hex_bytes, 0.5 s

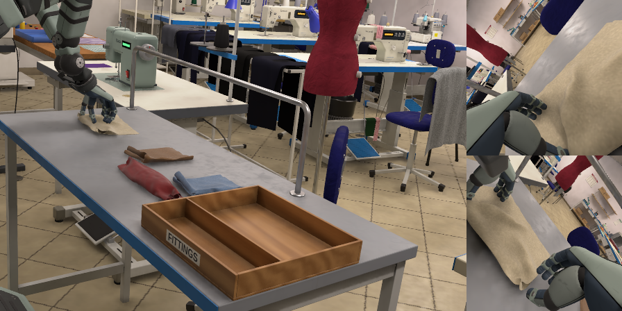R -364 481 1794, 0 100 0, 80 0 61, 25, tips 12 21 105, 18 58 106, 3 58 105, -11 58 102. L -423 522 1986, 1 100 0, -81 1 -58, 69, tips 13 2 104, 18 -79 105, 3 -80 105, -11 -80 102. Base. Camera 1354, 3 30 95, 100 -9 0

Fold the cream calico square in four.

800800800800800800B1A8008008008008008008008008008008008007FF7CD7F68008008000007FA8457F98017CD8008097BD8017FF7DA801800800800
